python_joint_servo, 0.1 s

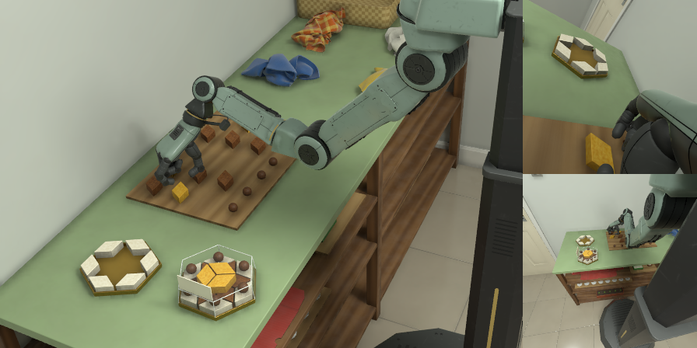R joints 10 37 71 34 -91 -60, 737 8 838, 1 1 -100, 56 83 1, 25, tips 22 25 128, 22 87 130, 8 52 90, -13 48 80. Torso joints 582. Base. Camera -228 1336 1996, 39 -72 -58, -90 -42 -8
arm.servo_j([0.174, 0.651, 1.236, 0.590, -1.581, -1.055])
arm.gripper.move(0.025)
arm.move_thumb(0.022, 0.025, 0.128)
arm.move_index(0.022, 0.087, 0.130)
arm.move_middle(0.008, 0.052, 0.090)
arm.move_ring(-0.013, 0.048, 0.080)
torso.move(0.582)
base.move(0.000, 0.000, 0.000)

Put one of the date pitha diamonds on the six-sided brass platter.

arm.servo_j([0.248, 0.680, 1.187, 0.605, -1.606, -1.124])
arm.move_thumb(0.022, 0.025, 0.129)
arm.move_ring(-0.013, 0.049, 0.080)
